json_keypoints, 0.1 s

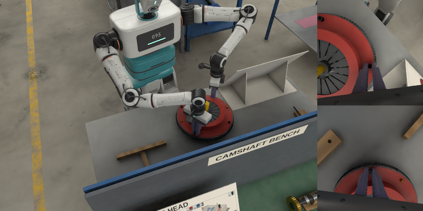R 517 2 62, 0 0 -100, -94 -34 0, 12. L 365 221 62, 0 0 -100, -69 72 -1, 12. Base. Camera 1160 -504 1203, -59 29 -75, 49 87 -5
{"right": {"points": [516.7, 1.8, 181.5, 531.8, 7.8, 61.6, 502.2, -3.1, 61.5]}, "left": {"points": [364.9, 221.3, 181.6, 354.3, 232.3, 61.5, 376.4, 209.3, 61.7]}, "base": [0.0, 0.0, 0.000]}

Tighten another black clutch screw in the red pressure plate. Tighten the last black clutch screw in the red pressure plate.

{"right": {"points": [517.5, 0.9, 182.7, 540.0, 0.5, 62.5, 493.5, 1.9, 62.9]}, "left": {"points": [364.8, 220.3, 181.7, 358.2, 240.4, 61.7, 372.3, 200.9, 61.7]}, "base": [-0.1, 0.0, 0.000]}
